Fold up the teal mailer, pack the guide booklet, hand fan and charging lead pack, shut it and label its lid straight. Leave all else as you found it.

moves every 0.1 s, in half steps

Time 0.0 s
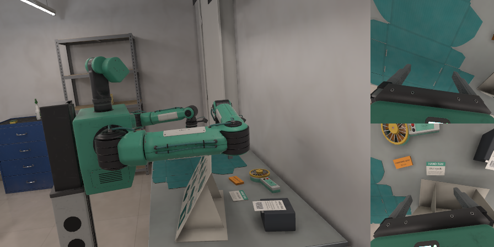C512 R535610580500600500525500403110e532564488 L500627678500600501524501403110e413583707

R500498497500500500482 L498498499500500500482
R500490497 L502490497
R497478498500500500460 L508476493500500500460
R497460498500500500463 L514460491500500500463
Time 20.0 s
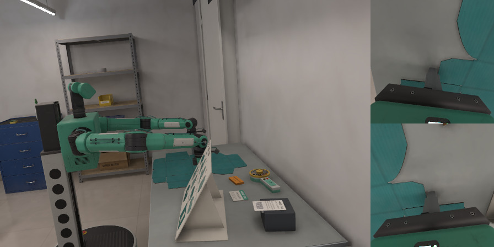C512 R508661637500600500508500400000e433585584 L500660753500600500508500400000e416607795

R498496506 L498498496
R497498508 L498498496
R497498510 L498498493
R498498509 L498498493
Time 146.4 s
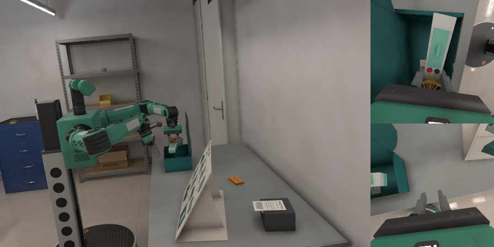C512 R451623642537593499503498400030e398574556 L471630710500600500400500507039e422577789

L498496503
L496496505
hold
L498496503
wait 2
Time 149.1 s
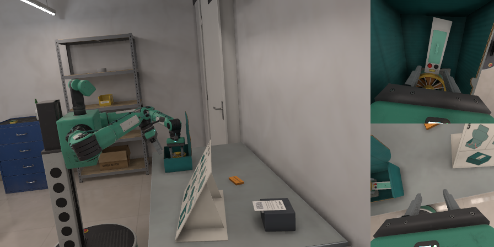C512 R457613626537593500504499400056e387578550 L474648710500600500400500508057e423586788

R529442422500498500500 L482408501e498448499
R529442422499498502511 L468416499502500501500e495454504
R529442422 L444436498e492466514
R530442420500498500510 L422460497e490476523
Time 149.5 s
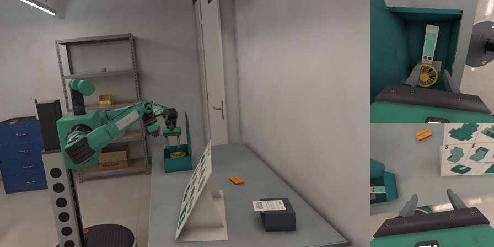C512 R464601609536593501506499400077e381579547 L467632710500600501400500508057e421576790

R530442420 L408474496
R529442422498498499510 L408482493
R529444422 L424488495
R531446418500498500507 L444494498
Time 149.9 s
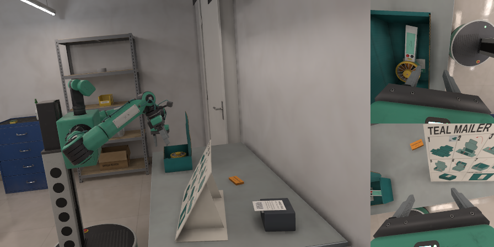C512 R471589592536593502508499400097e380579547 L449628708500600501400500509057e419573795

R532452417e506482505 L470496500
R534458415497498500505 L487498500
R533464412
R534472411500500500500 L499500502500502500500
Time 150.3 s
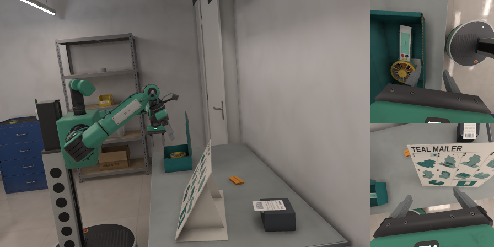C512 R478581574535594503510500400109e382575548 L446627708500600501400499508057e419573796

R534482408500498500500 L499500502
R535488406
R535494406
R536496409498500499500
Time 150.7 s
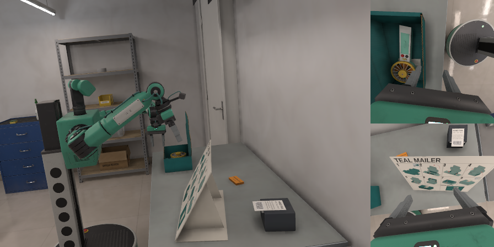C512 R486578553534594504511501401109e386573550 L446627708500600501400500509057e419573796

R528498426e528478516
R521498448497500500500e521478516
R510496473
R503498492498500499500
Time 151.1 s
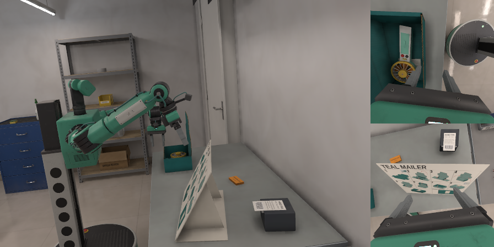C512 R491578541534594504512500401109e390569553 L446627708500600501400500509057e419573796

hold
hold
B500501501
B504507504
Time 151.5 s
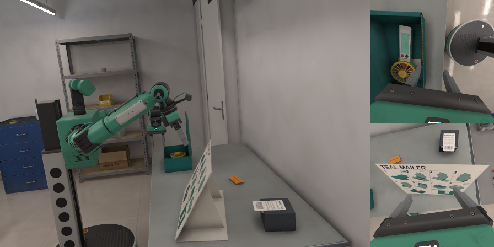C512 R491578541534594504512500401109e390569553 L446627708500600501400499509057e419573796

B510519510
B517532516
B522543522
B525550526
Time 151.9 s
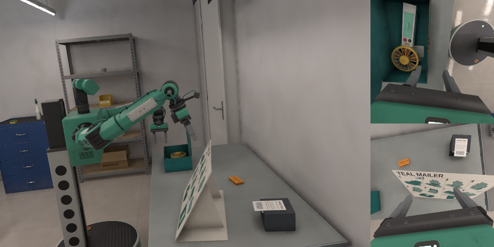C512 R502578562534594506516500401109e401569569 L450627727500600501400499505057e419573814

R496496502 B527553528
B527554528
B525549526
B521541522
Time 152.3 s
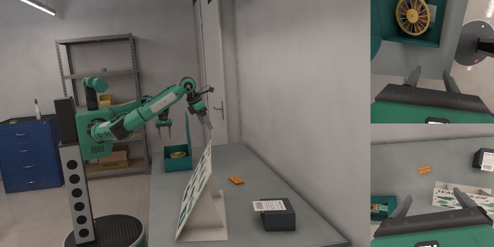C512 R519578601533594508524500403109e418569600 L454628761499600500400499497057e416573845

B515530516
B509517509
hold
hold
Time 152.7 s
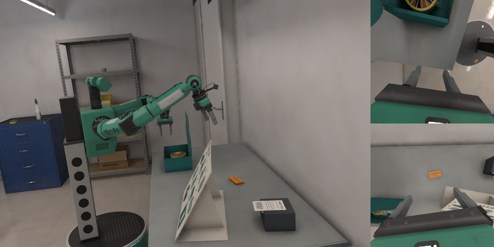C512 R525578617533594509527500404109e424570612 L455627774499600500400500494057e415573857

hold
hold
hold
hold
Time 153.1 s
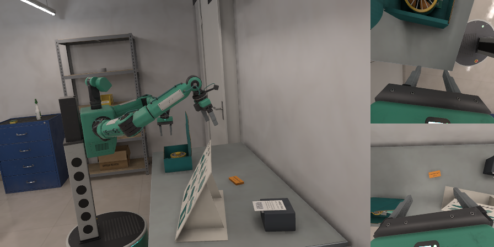C512 R525578616533594509527500404109e424569612 L455627774499600501400499494057e414573857

hold
hold
R506516502
R518538506 L498498503
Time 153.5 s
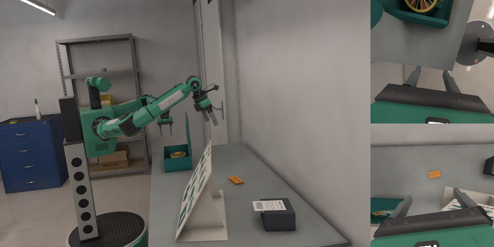C512 R526580616533594509527500404109e424570612 L455627773499600501400499494057e415573857

R532564504
R540582503
R543592502
R542590504
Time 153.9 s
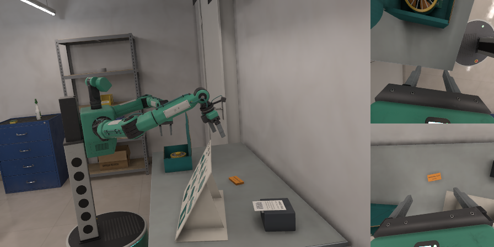C512 R534597616533594509527500404109e427574613 L455627774499600501400499494057e415573857

R544590505e530514520
R544590505e532512524
R544590505
R542590504
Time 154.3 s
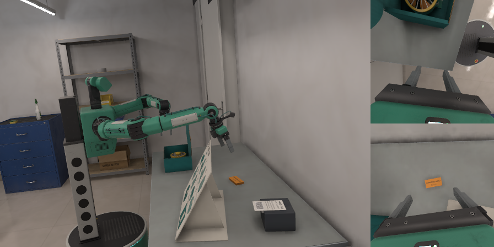C512 R544617617533594509527500404109e433577617 L455627774499600501400500494057e415573857

R540592503
R535594504
R522596504
R509596502500502500500
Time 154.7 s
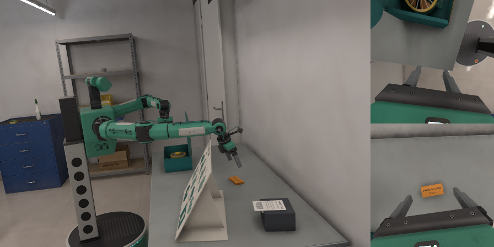C512 R551635617533594509527500404109e440585623 L455627774499600501400500494057e415573857

R502578501e514528515 Le501502498
R499556502
R496526502
R496506502
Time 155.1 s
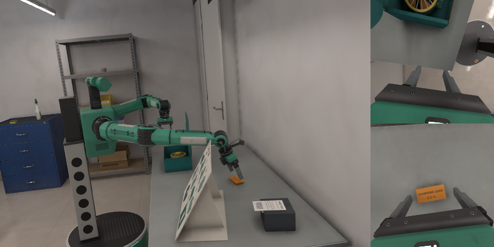C512 R552651617533594509526500403109e441589625 L455627774499600501400499494057e415573857

hold
hold
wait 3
R498494503
hold
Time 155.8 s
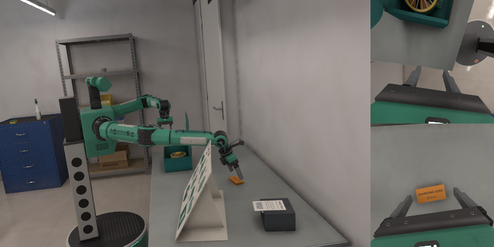C512 R552651617533594509526500403109e442589625 L455627774499600501400499494057e415573857

hold
hold
R492520504500496500500
R488540506500494500500
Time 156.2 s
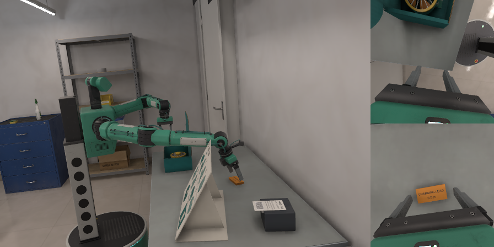C512 R551653618532594510528500404109e441590625 L455627774499600501400499494057e415573857

R489542504
R493528502498498499500
R494512501
hold
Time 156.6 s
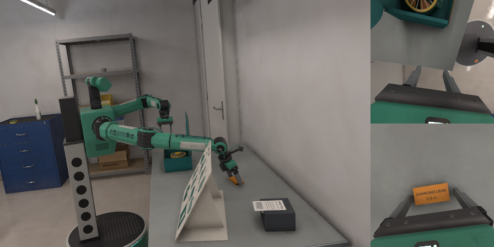C512 R551659618533594510529500404109e441592624 L455627774499600501400499494057e415573857

hold
R497498500500500500460
R499498502500500500460
R498496503500500500460
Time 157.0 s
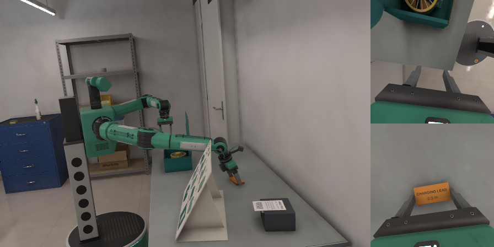C512 R551659618533594510529500404088e441593624 L455627774499600501400499494057e415573857

R496496502500500500460
R496496502500500500490
R497496500500500500490
R497496500500500500490
hold
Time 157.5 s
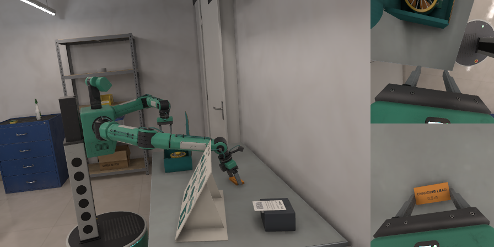C512 R551659618532594510529500404087e441593624 L455627774499600501400499494057e415573857

hold
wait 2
R496478502
R496458502
R497432500
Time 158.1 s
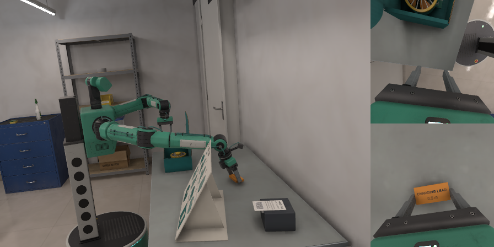C512 R551654618532594510529500404087e440591623 L455627774499600501400499494057e415573857

R497418500e503468502 Le501502498
R496410502
R494408501
R490410500
